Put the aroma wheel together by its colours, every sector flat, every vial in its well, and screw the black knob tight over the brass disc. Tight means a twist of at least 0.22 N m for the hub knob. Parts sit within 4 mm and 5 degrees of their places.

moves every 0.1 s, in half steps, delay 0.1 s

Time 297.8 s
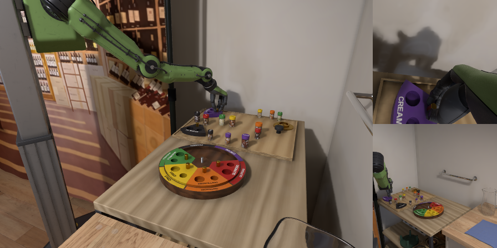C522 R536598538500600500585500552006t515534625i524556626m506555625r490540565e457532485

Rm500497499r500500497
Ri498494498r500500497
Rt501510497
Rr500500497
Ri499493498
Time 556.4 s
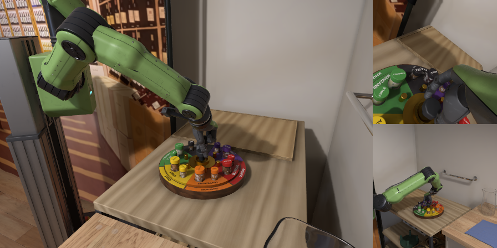C522 R508589412500600500538500592006t498532624i533561625m506545570r490542562e442501383

Rt511506500i494491497
Rt511506499i493491497
Rt512506499i492492497
Rt513507498i491492496
Rt514508497i491491496
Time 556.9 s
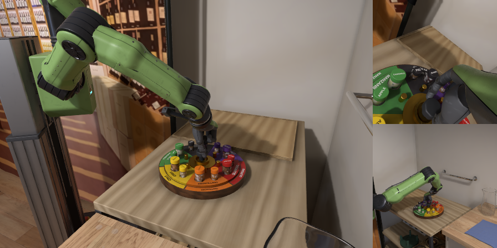C522 R508589412500600500538500592011t502529624i528564626m506545570r490542562e442501383

Rt514510497i492490496
Rt513511497i493489497
Rt511513497
Rt505500500i496500500
Rt503497500i498502500
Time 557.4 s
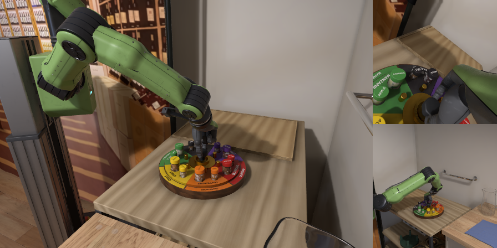C522 R508589412500600500538500592017t515525624i515569625m506545570r490542562e442501383

Rt502495500i499504500
Rt499496500i501503500
Rt491499500i509501500
R500502500t483504500i515496500
Rt481509500i517492500
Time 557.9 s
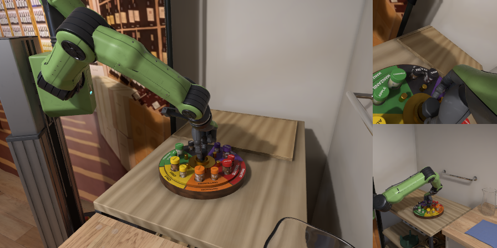C522 R508589412500600500538500592024t511520625i520572626m506545570r490542562e442501383

Rt488510499i510491499
Rt499511499i502490499
Rt508512499i495488498
Rt510512499i493488497
Rt511507500i494491497
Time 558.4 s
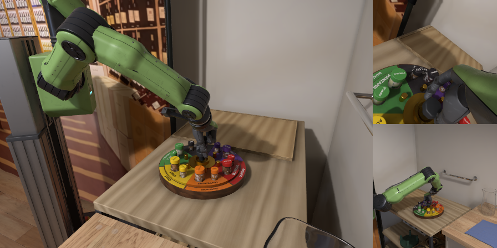C522 R508590412500600500538500592005t498533624i532561625m506545570r490542562e442501383

Rt511506500i493491497
Rt512506499i492492496
Rt513507498i492492496
Rt514508497i492491496
Rt514509497i491490496
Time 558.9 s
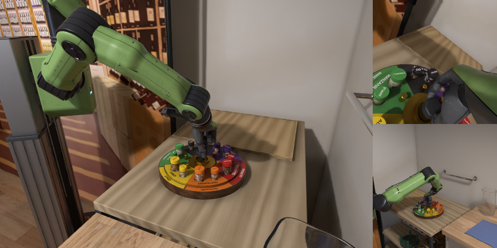C522 R508590412500600500538500592012t503528624i527565625m506545570r490542562e442501383

Rt514510497i492489497
Rt512512497i493488497
Rt510513497i497487497
Rt504499500i498501500
Rt502495500i499504500
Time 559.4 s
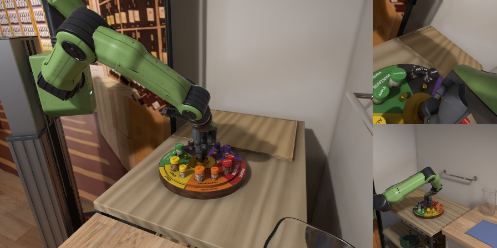C522 R508590412500600500538499592017t516525624i515569626m506545570r490542562e442501383

Rt501495500
Rt494497500i505502500
Rt486502500i513498500
Rt481507500i518493500
Rt484509500i514492500
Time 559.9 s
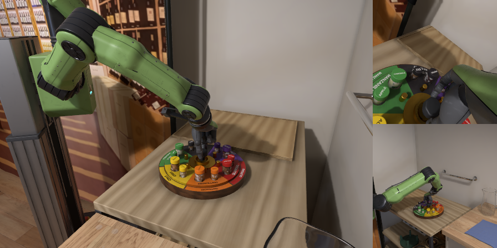C522 R507590412500600500538500592022t506521625i524572626m506545570r490542562e442501383

Rt494510500i505491499
Rt504512499i497489498
Rt510513499i493487497
Rt511508500
Rt511507500i494491497
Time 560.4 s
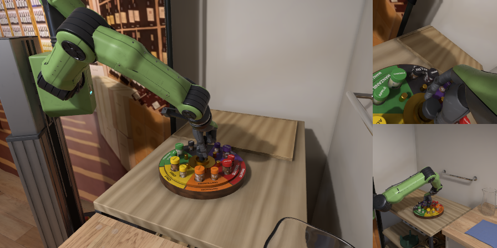C522 R508590412500600500538500592006t498532624i532561625m506545570r490542562e442501383

Rt512506499i493492497
Rt513506498i492492496
Rt514507498i491492496
Rt514509497i491491496
Rt514510497i492490497
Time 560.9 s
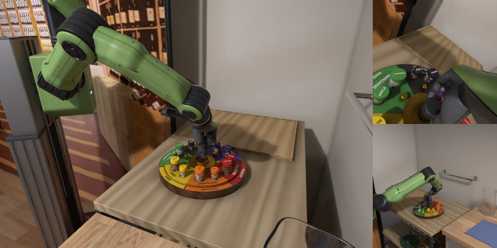C522 R508590412500600500538500592014t505527624i525566625m506545570r490542562e442501383

Rt513512497i493488497
Rt511513497
Rt505499500i496500500
Rt503497500i498503500
Rt502495500i499504500
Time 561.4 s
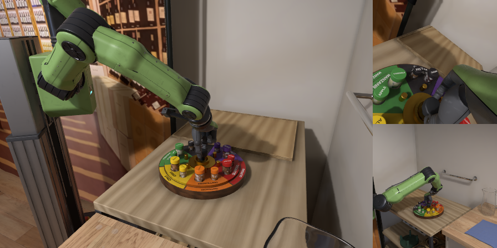C522 R508590412500600500538499592019t516524625i515570626m506545570r490542562e442501383

Rt497496499i502503499
Rt489499499i510500499
Rt482505500i516495500
Rt482509500i517491500
Rt490510500i509491500
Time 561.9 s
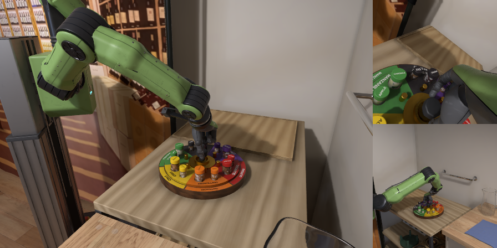C522 R508590412500600500538500592020t502522624i528570626m506545570r490542562e442501383

Rt501511500i500490499
Rt509513500i494488498
Rt510512499i493488497
Rt510506500i493491498
Rt511505499i493492497
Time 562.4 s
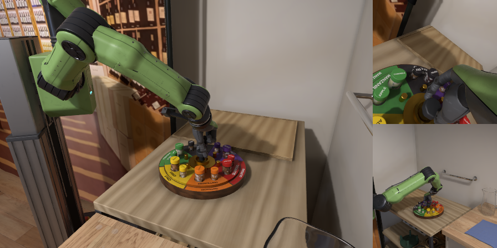C522 R507590412500600500538500592004t499534624i532561625m506545570r490542562e442501383

Rt512505499i493492497
Rt512507498i492492496
Rt513508497i491491496
Rt514509497i491490496
Rt513511497i492489497
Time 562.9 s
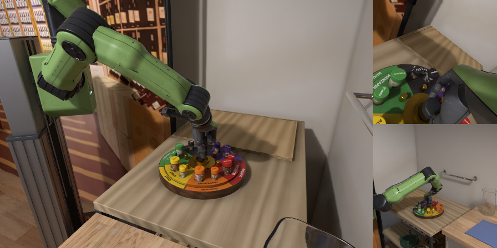C522 R508590412500600500538499592015t506526624i523567626m506545570r490542562e442501383

Rt511512497
Rt509513497
Rt504498500i499501500
Rt502495500i499504500
Rt500495500
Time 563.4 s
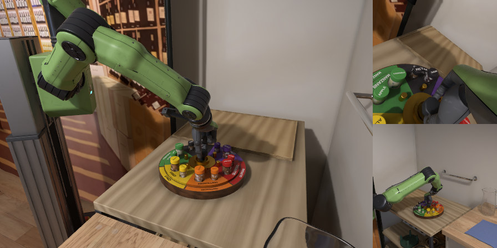C522 R508590412500600500538499592019t516523625i515570626m506545570r490542562e442501383

Rt492497499i506502499
Rt484502500i514497500
Rt481508500i518493500
Rt487510500i513491500
Rt497511500i504490499
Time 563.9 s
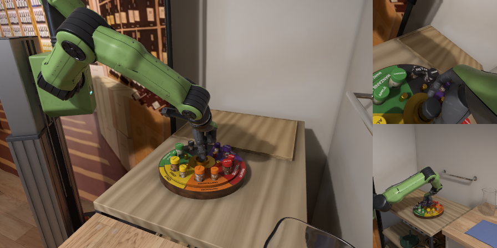C522 R508590412500600500538500592017t498524625i531568626m506545570r490542562e442501383

Rt506512499i496489498
Rt510513499i493488497
Rt511507500
Ri493491497
Rt511506499i492492497
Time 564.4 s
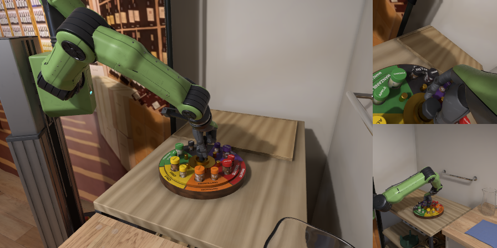C522 R508590412500600500538500592006t499532625i532561625m506545570r490542562e442501383

Rt512507498i491492496
Rt513508497i491492496
Rt514509497i491491496
Rt513511497i492489497
Rt512512497i494488497
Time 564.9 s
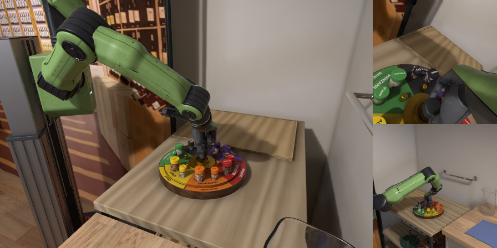C522 R507590412500600500538500592016t508526624i521568625m506545570r490542562e442501383

Rt510513496
Rt505499500i498500500
Rt503496500i499503500
Rt501495500i499504500
Rt495497499i503503499
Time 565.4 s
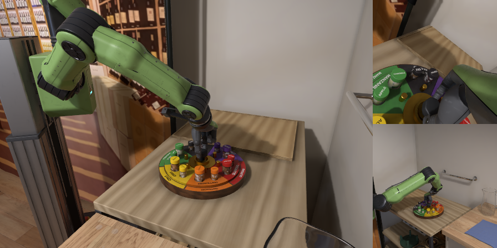C522 R507590412500600500538499592021t517522625i515571626m506545570r490542562e442501383

Rt487501500i512499500
Rt481506500i517494500
Rt483509500i515491500
Rt492510499i507491499
Rt503511499i499490498
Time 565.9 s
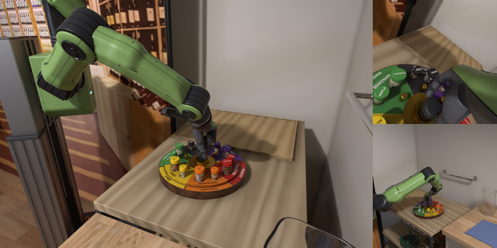C522 R507590412500600500538500592014t496526625i533566626m506545570r490542562e442501383

Rt509513499i493488497
Rt511508500i493490498
hold
Rt511506499i493491497
Rt512506499i492492497
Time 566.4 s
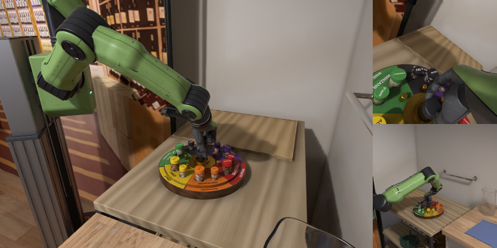C522 R508589412500600500538500592007t499532624i531562626m506545570r490542562e442501383

Rt513507498i491492496
Rt514508498i492491496
Rt514510497i492490496
Rt513512497i493489497
Rt511513497
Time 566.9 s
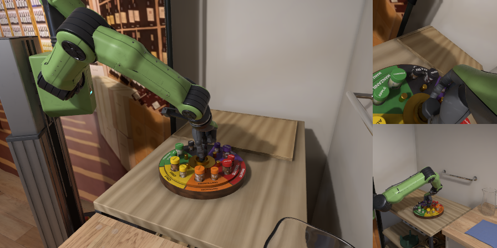C522 R508590412500600500538500592016t510525624i519568626m506545570r490542562e442501383

Rt506500500i497500500
Rt503497500i498502500
Rt503495500i499504500
Rt499496499i501503499
Rt491499499i508501499
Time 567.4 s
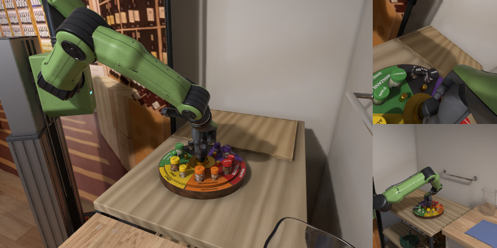C522 R507590412500600500538500592023t517521625i515572626m506545570r490542562e442501383

Rt483504500i515496500
Rt481508500i517492500
Rt488510500i511491500
Rt499511500i502490499
Rt508512500i495488498
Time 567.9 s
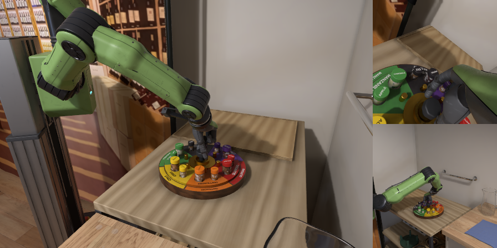C522 R507590412500600500538500592011t495528624i534564625m506545570r490542562e442501383

Rt510512499i492488497
Rt510507500i493491498
Rt511507499i493491497
Rt512506499i493492497
R500502500t513507498i492492496
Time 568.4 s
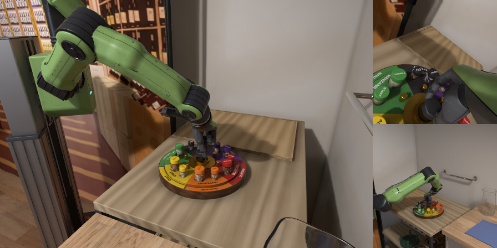C522 R507590412500600500538500592008t500530624i530563626m506545570r490542562e442501383

Rt514508497i492491496
Rt514510497i492490496
Rt513511497i492489497
Rt512512497i494488497
Ri497487497
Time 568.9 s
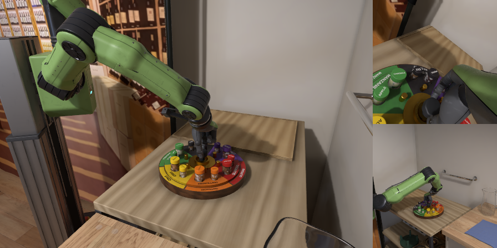C522 R508590412500600500538499592017t512525624i518568626m506545570r490542562e442501383

Rt504498500i498501500
Rt503495500i499504500
Rt501495500
Rt494497500i505502500
Rt486502500i513498500
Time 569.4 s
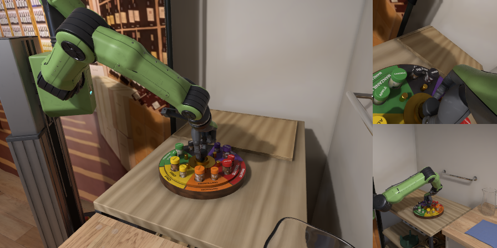C522 R507590412500600500538499592023t517520624i515573626m506545570r490542562e442501382

Rt481507500i517493500
Rt484509500i514492500
Rt494510499i505491499
Rt504512499i497489498
Rt510513499i493487497
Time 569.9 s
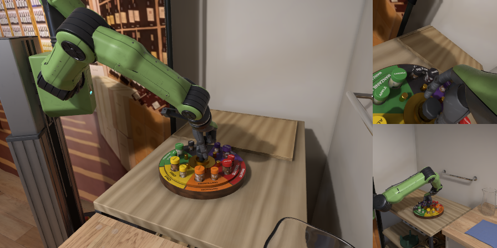C522 R507590412500600500538500592008t496530624i533563625m506545570r490542562e442501383

Rt511507500i493490497
hold
Rt512506500i493492497
Rt512507499i492492497
Rt513508498i491492496
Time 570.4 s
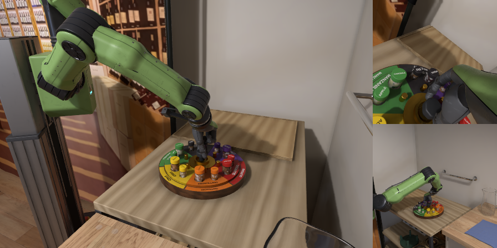C522 R507590412500600500538500592009t501530625i529563626m506545570r490542562e442501383

Rt514509497i491491496
Rt514510497i492489496
Rt513512496i494488496
Ri496487497
Rt504500500i497500500
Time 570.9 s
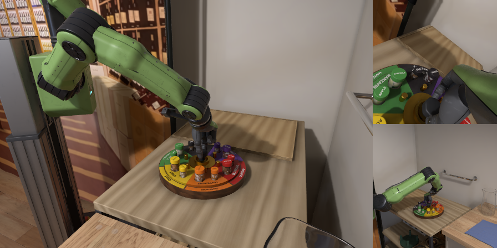C522 R508590412500600500538500592017t514525624i516568625m506545570r490542562e442501383

Rt503497500i499503500
Rt502495500i500504500
Rt497496500i502503500
Rt489499500i510500500
Rt482505500i516495500
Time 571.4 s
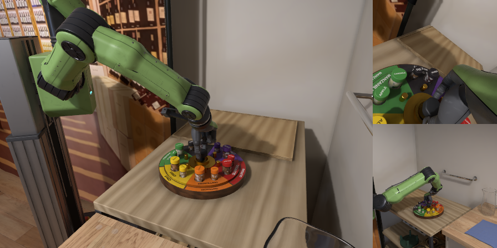C522 R507590412500600500538500592024t515520624i516573626m506545570r490542562e442501383

Rt482509500i517491500
Rt490510499i509491499
Rt501511499i500490498
Rt508513499i493488497
Rt510512499i493488497
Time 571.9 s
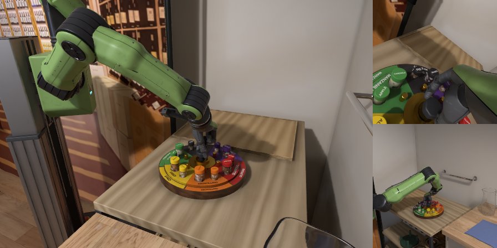C522 R507590412500600500538500592006t497532624i533561625m506545570r490542562e442501383

Rt511507500i494491498
Rt511506500i493492498
Rt512506499i492492497
Rt513507498i492492496
Rt514508497i492491496
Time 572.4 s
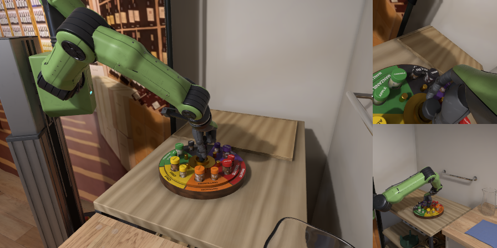C522 R507590412500600500538500592010t501529624i528564626m506545570r490542562e442501383

Rt514510497i492490496
Rt513511497i492489497
Rt512512497
hold
Rt504498500i498501500
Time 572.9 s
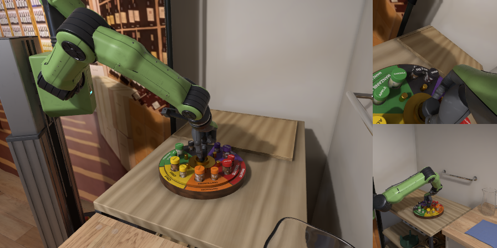C522 R508590412500600500538499592017t514525624i516569626m506545570r490542562e442501383

Rt502495500i498504500
Rt500495500i499504500
Rt493498500i507502500
Rt485503500i515497500
Rt481508500i518492500
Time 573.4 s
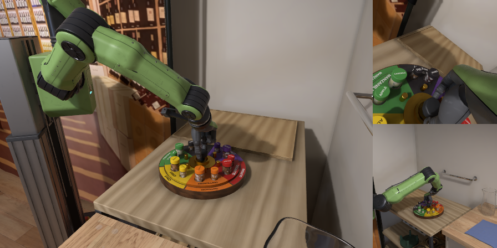C522 R507590412500600500538500592024t512520625i519573626m506545570r490542562e442501383

Rt486509499i512491499
Rt496510500i503491499
Rt506512500i496489498
Rt510513499i493487497
Rt511507499i494490497
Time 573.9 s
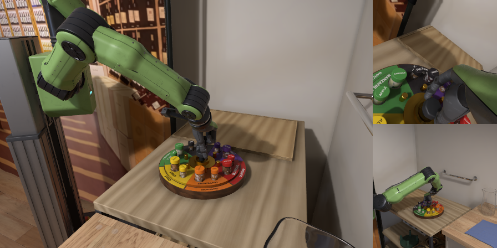C522 R507590412500600500538500592006t498532625i533561625m506545570r490542562e442501383

Ri493491497
Rt511506499i492492497
Rt512507499i491492497
Rt514508498i492492496
Rt514509497i491491496
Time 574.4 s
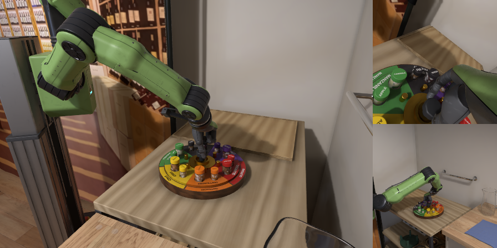C522 R507590412500600500538500592012t502528625i527565626m506545570r490542562e442501383

Rt514511496i492490496
Rt512512497i493488497
Rt510513497
Rt504499500i498500500
Rt502496500i499503500
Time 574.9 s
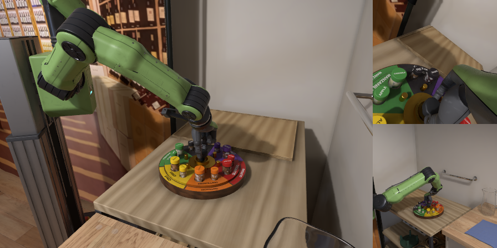C522 R508590412500600500538499592017t516525625i514569626m506545570r490542562e442501382

Rt501495500i500504500
Rt496497500i504502500
Rt487500500i511499500
Rt481506500i517494500
Rt483509499i516492499
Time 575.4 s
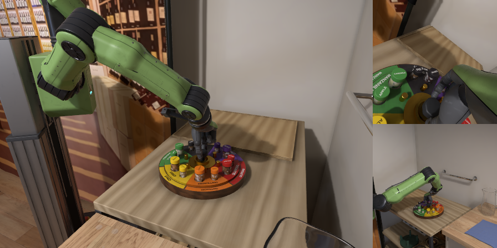C522 R507590412500600500538500592023t508521625i523572626m506545570r490542562e442501383

Rt492510499i507491499
Rt502511500i498490499
Rt509513500i493487498
Rt511508500i493490497
Rt511507500i494491497
